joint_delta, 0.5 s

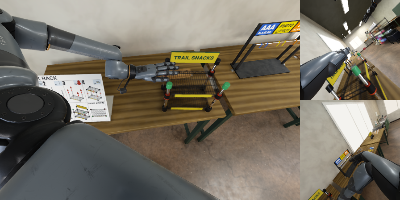R joints -14 37 47 130 80 -66 57, 471 -436 521, 53 76 -37, 82 -57 1, 96, tips 17 -13 122, 29 106 123, 6 107 125, -18 107 121. L joints 62 88 -95 106 -141 -29 -143, 501 186 272, 36 -47 -81, -47 65 -59, 28, tips 57 -103 74, 33 -143 97, 6 -153 102, -22 -144 97. Torso joints 891. Base. Camera 111 32 781, 47 25 -85, 47 -88 0

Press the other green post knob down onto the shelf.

done
